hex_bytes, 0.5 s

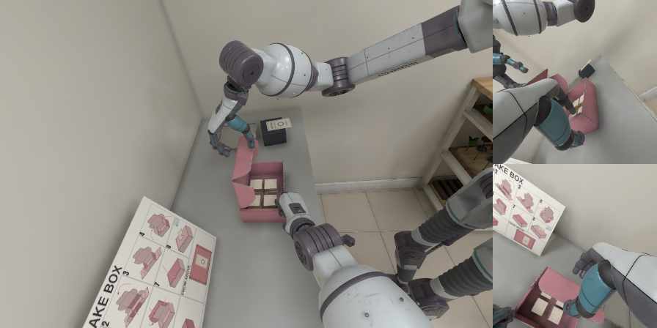R -106 462 550, 26 97 -2, -96 26 9, 64, tips 21 16 153, 30 100 155, 6 100 154. L 10 655 412, -31 89 32, 12 37 -92, 26, tips 22 -26 154, 22 -91 154, 8 -54 93. Base. Camera 1549, -12 69 71, 99 17 0

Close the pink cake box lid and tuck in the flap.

7E18D6A659C88077FD99280884F8027FF7AC8078017C08068158608A8800800800C78800800800800800800800800800800800800
